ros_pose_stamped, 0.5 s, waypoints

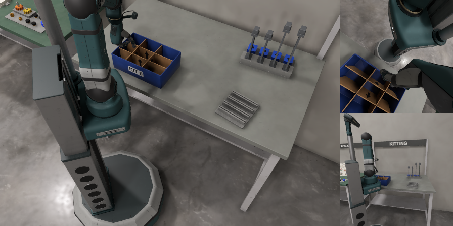R 209 317 216, 48 37 -79, -64 -47 -61, 0, tips 63 49 111, 20 45 120, 5 40 64. Base. Camera 98 -779 1142, 17 57 -81, 96 -27 1
pose: {position: {x: 0.2090, y: 0.3171, z: 0.2161}, orientation: {x: -0.846, y: 0.424, z: -0.141, w: 0.289}}
gripper: {position: 0.0000}
thumb: {thumb_x: 0.0633, thumb_y: 0.0491, thumb_z: 0.1112}
index: {index_x: 0.0205, index_y: 0.0450, index_z: 0.1197}
middle: {middle_x: 0.0051, middle_y: 0.0403, middle_z: 0.0641}
base: {forward: 0.0000, left: 0.0000, turn_left: 0.000}

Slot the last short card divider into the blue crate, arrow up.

finished: true
